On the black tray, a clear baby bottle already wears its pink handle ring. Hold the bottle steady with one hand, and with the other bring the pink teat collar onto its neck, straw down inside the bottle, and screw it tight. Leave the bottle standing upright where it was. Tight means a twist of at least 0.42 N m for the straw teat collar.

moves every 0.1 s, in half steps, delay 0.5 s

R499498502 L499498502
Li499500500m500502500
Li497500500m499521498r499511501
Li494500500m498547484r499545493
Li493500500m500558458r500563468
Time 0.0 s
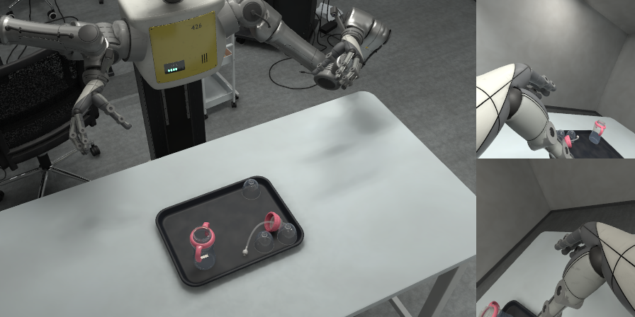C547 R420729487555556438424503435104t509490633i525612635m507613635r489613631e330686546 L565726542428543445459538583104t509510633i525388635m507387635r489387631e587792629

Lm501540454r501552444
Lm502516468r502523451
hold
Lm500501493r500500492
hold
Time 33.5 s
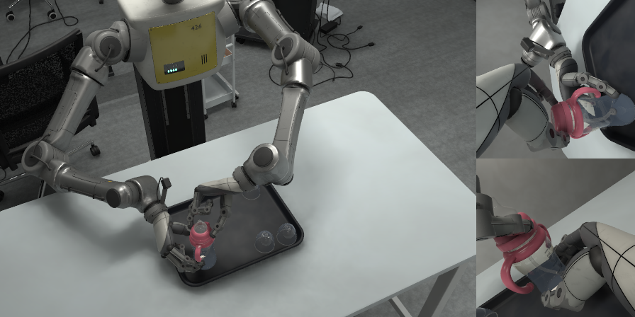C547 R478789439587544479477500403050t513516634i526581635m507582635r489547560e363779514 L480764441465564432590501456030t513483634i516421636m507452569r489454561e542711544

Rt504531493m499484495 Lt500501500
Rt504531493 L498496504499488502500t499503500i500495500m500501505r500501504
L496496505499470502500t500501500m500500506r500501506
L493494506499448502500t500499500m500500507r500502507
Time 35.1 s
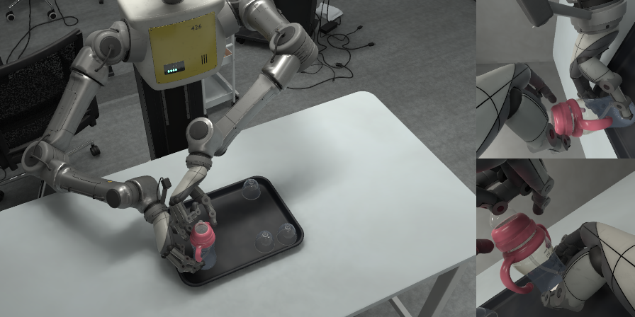C547 R478789439587544479477500403050t513515634i525581635m507582635r489547560e363779514 L478764440543564436580505560038t512487634i516412636m507453580r489457571e539704544

Rt504531493 Lt500493499i501510499m500500497r500500497
Rt504531493 L502498505500510500500t500492499m500500497
R501498503t504531493 L504498506500524500500t501491499m500500498r500499498
Rt504531493 L510500508500542500500t501491499m500500498
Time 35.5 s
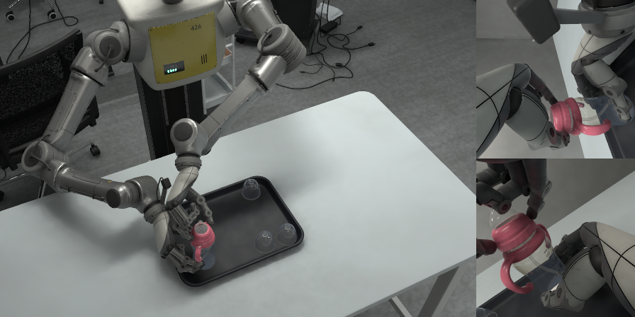C547 R478789439587544479477500403050t513515634i525581635m507582635r489547560e363778514 L478764441553563443570505571030t513482634i516418636m507453580r489457571e532704543

Rt504531493 L511500509501558498500t500491499i501509498r500499499
Rt504531493 L514500508501566498500t500490499i501510498r500500499
Rt504531493 L513500505502566501500t501488499i502512498m500500498r500500498
Rt504531493 L513500505502566501500t501486498i502513498
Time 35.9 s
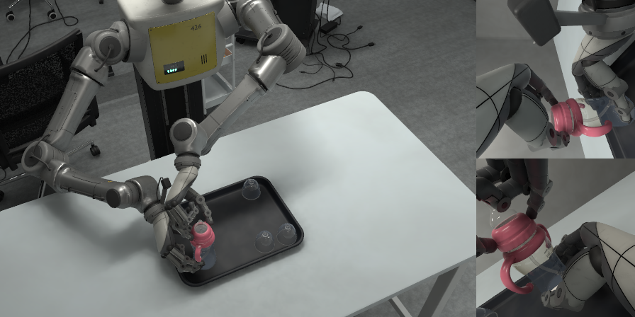C547 R478789439587544479477500403050t513515634i525581635m507582635r489547560e363779514 L477764441552563442572505569029t513482634i516421636m507452577r489457568e533704543

Rt504531493 L512500503503568499500t501485498m500500498r500499498
Rt504531493 L513500501503568499500t501484497i501515497m500500498
Rt504531493 L513500501503566499500t501483497i502516496r500499498
Rt504531493 L513500501503558499500t501481497i502518496m500500498
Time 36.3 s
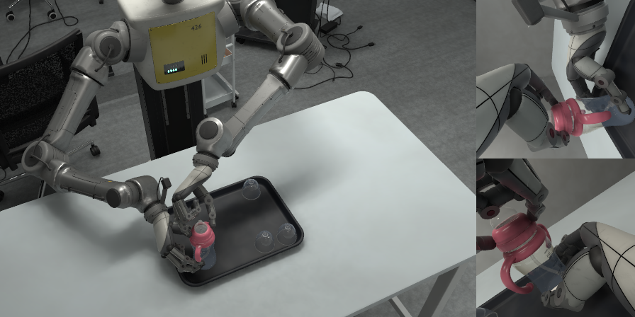C547 R478789439587544479477500403050t513515634i525581635m507582635r489547560e363779514 L478764441527562426593503537028t513482634i516422636m507452575r489456567e547706547

Rt504531493 L508500501503544499500t501482497i502517496
Rt504531493 L504500502503526499500t501492499i501507499m500500499
Rt504531493 Lt500501500i500499500m500500501r500500501
Rt504531493 L500500504500502500500
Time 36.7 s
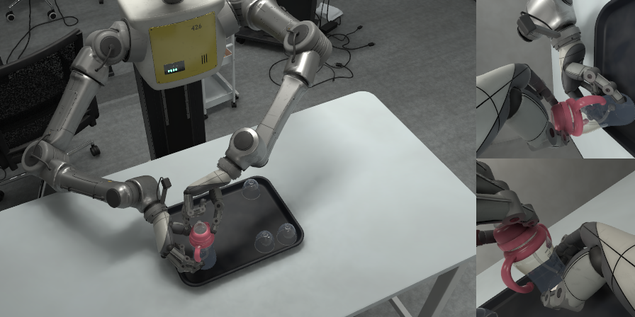C547 R478789439587544479477500403050t513516634i525581635m507582635r489547560e363778514 L479764441489563423599502488028t513481634i516422636m507452573r489455565e549705548

Rt503531493 L500500504t500501500i500499500
Rt503531493
Rt503531493 Lt500501500i500498500
Rt503531493 Lt499504500i500495500
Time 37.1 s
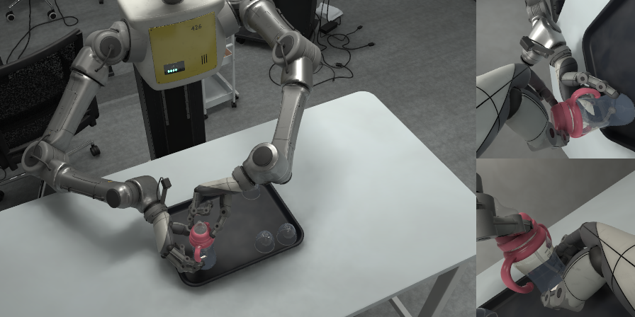C547 R478789439587544479477500403050t513515634i525581635m507582635r489547560e363778514 L480764441466564431590502456028t513481634i516422636m507452571r489454563e542710544

Rt503531493
Rt503531493 Lt499504500i500498500
Rt503531493 Lt500501500i500499500m500500501
Rt503531493 L498498504499488502500t500503500i501495500m500501504r500501503
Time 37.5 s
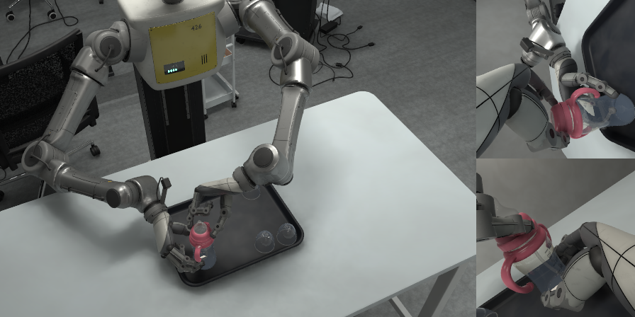C547 R478789439587544479477500403050t513516634i525581635m507582635r489547560e363778514 L480764441465564432590501456031t513483634i516420636m507452572r489454564e541711544

Rt503531493 L496496505499470502500t500501500m500501506r500502505
Rt503531493 L493494506499448502500t500499500m500500506r500501505
Rt503531493 L489494506498430504500i500499500r500501504
Rt503531493 L487494505497420503500m500500502
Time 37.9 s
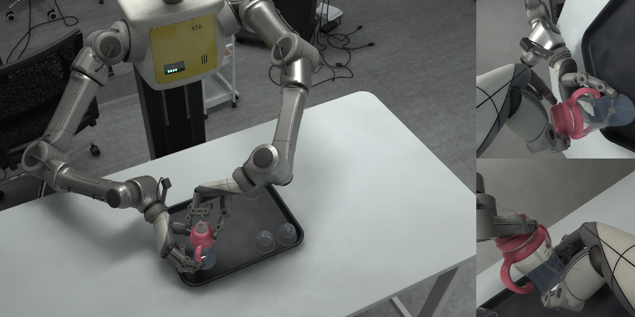C547 R478789439587544479477500403050t513515634i525581635m507582635r489547560e363778514 L479764441465564432590501456037t512487634i516416636m507452572r489454564e541711544

Rt503531493 L487494505497416503500
Rt503531493 L488496504497416501500e468510484
Rt503531493 L487498499498418499500t500502500e429496473
Rt503531493 L488498497496430498500t500498500i500504500e416492472
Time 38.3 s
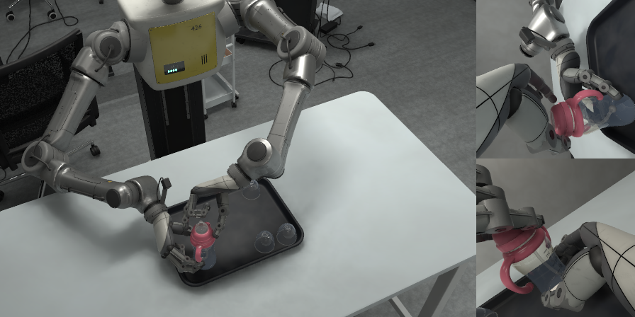C547 R478789439587544479477500403050t513515634i525581635m507582635r489547560e363778514 L479764441480564426597503476040t512488634i517411636m507453578r489456569e547707547

Rt503531493 L492498499496446498500t501497500i500505500
Rt503531493 L497498501498466499500t501493500i500507500
Rt503531493 Lt502491500i500508500
Rt503531493 L503496503t501492500i500505500
